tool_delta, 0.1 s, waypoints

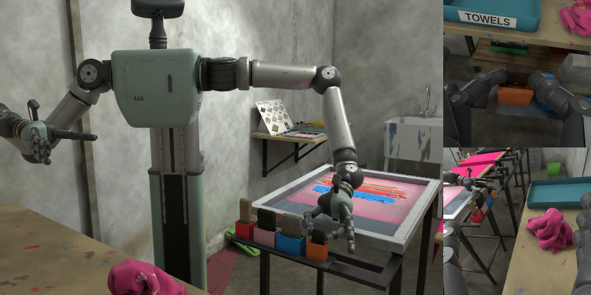R -396 167 896, 89 17 -42, -44 8 -90, 126, tips 0 -75 145, 23 74 147, 0 74 147, -23 74 147. L 239 391 826, -56 40 -73, -81 -4 59, 22, tips 0 21 144, 23 -77 146, 0 -18 147, -23 -77 146. Base. Camera 1327, 0 20 98, 100 2 0

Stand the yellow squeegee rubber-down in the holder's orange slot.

R500500500500500500500 L501500500500500500484t500490496i500500500m500517493r500500500 B500500500
